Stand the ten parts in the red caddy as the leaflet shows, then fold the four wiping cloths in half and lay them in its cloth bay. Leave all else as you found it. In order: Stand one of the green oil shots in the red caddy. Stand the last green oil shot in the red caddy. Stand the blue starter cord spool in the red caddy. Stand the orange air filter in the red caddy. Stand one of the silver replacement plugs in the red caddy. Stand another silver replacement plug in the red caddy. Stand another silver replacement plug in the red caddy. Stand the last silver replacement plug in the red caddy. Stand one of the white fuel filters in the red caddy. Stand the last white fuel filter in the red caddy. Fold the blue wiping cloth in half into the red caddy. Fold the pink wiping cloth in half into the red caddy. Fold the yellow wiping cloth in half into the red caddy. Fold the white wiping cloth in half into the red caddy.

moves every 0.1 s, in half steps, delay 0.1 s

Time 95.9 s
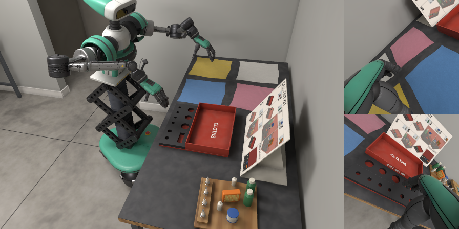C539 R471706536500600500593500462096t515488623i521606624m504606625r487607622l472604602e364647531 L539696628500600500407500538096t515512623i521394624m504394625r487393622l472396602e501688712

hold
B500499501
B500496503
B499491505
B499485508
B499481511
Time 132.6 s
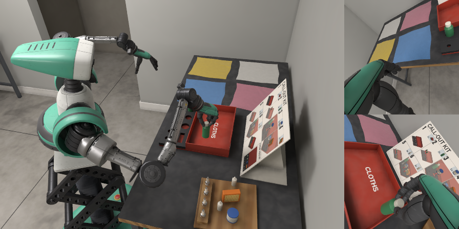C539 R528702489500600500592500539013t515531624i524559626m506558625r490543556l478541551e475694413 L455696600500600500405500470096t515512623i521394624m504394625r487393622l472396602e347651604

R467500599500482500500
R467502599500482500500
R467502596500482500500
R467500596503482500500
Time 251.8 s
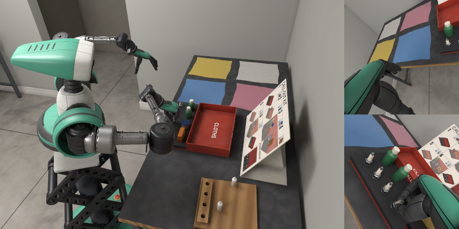C539 R491730528508600500598492520000t515539623i516556625m506545563r490543556l478542551e482680439 L455696600500600500405500470096t515512623i521394624m504394625r487393622l472396602e347652604

R500504500
R500502500
R498498499
hold
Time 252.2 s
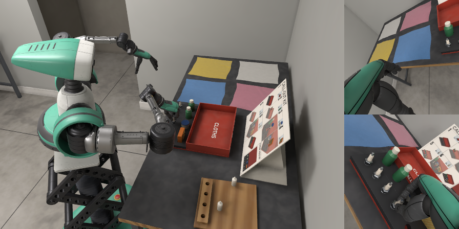C539 R491729528508600500598493520000t515539624i516556625m506545563r490543556l478542551e482680439 L455696600500600500405500470096t515512623i521394624m504394625r487393622l472396602e347652604

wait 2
Rt502523490i505475487
Rt501508498i502491497
Rt500499500i500501500
Rt500499500
Rt500498500i499501500
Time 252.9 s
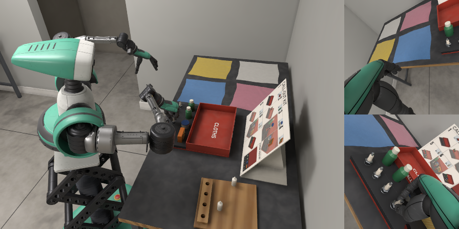C539 R491729528508600500598493521000t515537624i516558626m506545563r490543556l478542551e482680439 L455696600500600500405500470096t515512623i521394624m504394625r487393622l472396602e347652604

Rt500498500i500501500
Rt500494500i499505500m500500502r500499501l500499501
Rt500491500i499511499m500500504r500497503l500500503
Ri499509499m500499504r500498506l500499503
Ri500505500m500497505l501497504
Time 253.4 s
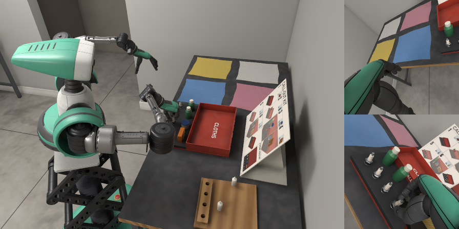C539 R491729528508600500598493521010t515529624i515565625m506545566r490540558l478541553e482680439 L455696600500600500405500470096t515512623i521394624m504394625r487393622l472396602e347652604

Rm500498505r500500503l501498505
Rm500500503r500500502l500500503
Rm500500502r500500502l500501503
Rm500500502r500500502l500500502
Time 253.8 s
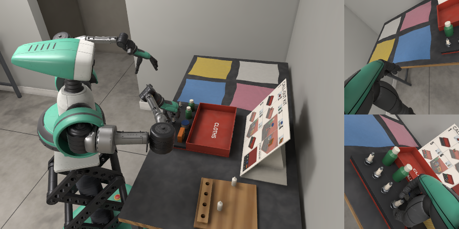C539 R491729528508600500598493521014t515527624i515568625m507542571r490540563l478540558e482680439 L455696600500600500405500470096t515512623i521394624m504394625r487393622l472396602e347652604

Rm500500502r500500502
Rm500500502r500500502
Rm500501502
R500498500
R500490500
R500480500
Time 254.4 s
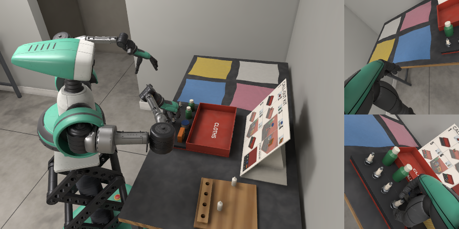C539 R491729528507600500598493521014t515526624i515568625m507543574r490540565l478539559e482680439 L455696600500600500405500470096t515512623i521394624m504394625r487393622l472396602e347652604

R500464500
R500448497
R502432490
R507426476e504464476
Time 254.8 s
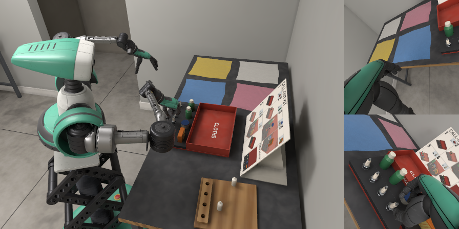C539 R491718527508600500598492521014t515526624i515568625m507543574r490540566l478539559e483676438 L455696600500600500405500470096t515512623i521394624m504394625r487393622l472396602e347652604

R516448445499502502500e503472446
R526478418500502503500t500496500i500503500e498490416
R529496403500502503500t500491500i500508500e492500397
R530498401499502504500t500486500i500514500e485500396
